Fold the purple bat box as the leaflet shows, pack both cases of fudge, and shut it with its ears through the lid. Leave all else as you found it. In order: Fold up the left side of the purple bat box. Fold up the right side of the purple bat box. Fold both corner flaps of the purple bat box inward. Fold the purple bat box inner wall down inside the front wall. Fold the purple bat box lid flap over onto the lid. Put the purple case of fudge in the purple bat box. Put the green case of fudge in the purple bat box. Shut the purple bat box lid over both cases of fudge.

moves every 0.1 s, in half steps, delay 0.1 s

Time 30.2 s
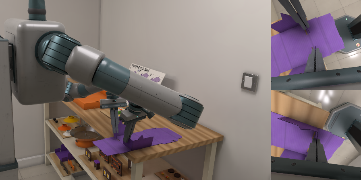C514 R499640562483596524419500442002e544569468 L485640583515595474411501454002e408607641

R538506520500606516500e483534478 L537506526487392509500
R540506516502606514500 L531506529489392505500
R541506510503606512500 L526508533488392503500
R541508504503604510500 L520508536490394503500e476530468
R534508500503592508500 L514508533492406501500e481520478
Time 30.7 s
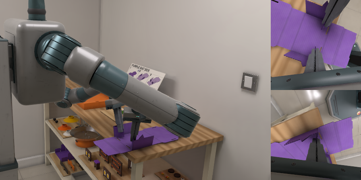C514 R507641564493595530401490509002e540576465 L491641589525595482465491407002e405614633

R526508499502570504500 L509506525494428501500
R510506501502528500500 L505506510498472498500
R494504505504482496500 L501504492502518496500
R477502507505434491500 L495502474505566491500
R464500506505400487500 L488500465509600489500
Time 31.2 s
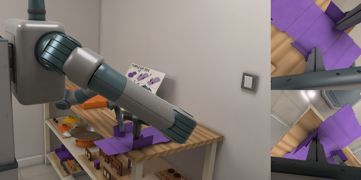C514 R508641564497595531403489523002e539578464 L492641590527595484480490403002e405614633

R456500499506380483500 L480500460511622487500
R453500493504374483500e525452523 L474500461513628489500
R458500486504386485500e521456524 L470500469513614489500
R468502485503408488524e517462522 L472502479511592491524
R481502488501438492500 L481500488507560493500
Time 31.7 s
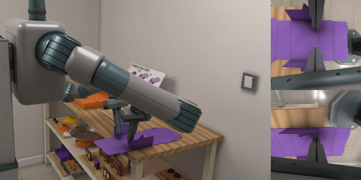C514 R500641564484595526413499451010e543570468 L488641584517595475418500443019e408605643

L487500491504534498500
hold
L494498497500506500500
hold
R498494498 L498494500
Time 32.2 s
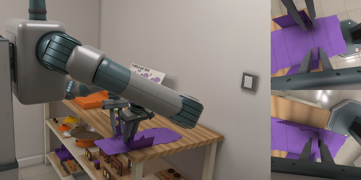C514 R499641563482595524421501438026e544568469 L486641583514595474410501456026e409604644

R501474494 L495476507
R507452487 L491454513
R510434483 L488436517
R510432481 L488430517
R506448485 L491446513e513470525
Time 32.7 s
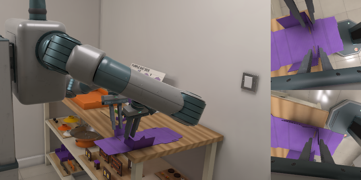C514 R500633561482595524421501438026e546563467 L485633585515595474410502456026e410600647

hold
R500488496500500500500
hold
hold
hold
R504492500500486496500 L472494499494488505500
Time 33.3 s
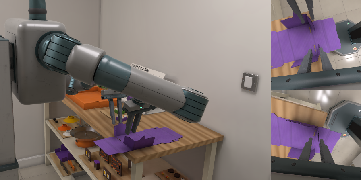C514 R501629560482595524421501438026e546561466 L485629586515595474410501456026e411598649

R509484505499470494500 L445492498485472510509
R519476512499448488500 L409494498474450519500
R526474521496432484514 L387500498464434524517
R537476528496420480500 L382512503459422531500
R544480531496414480516 L390526504457416533515
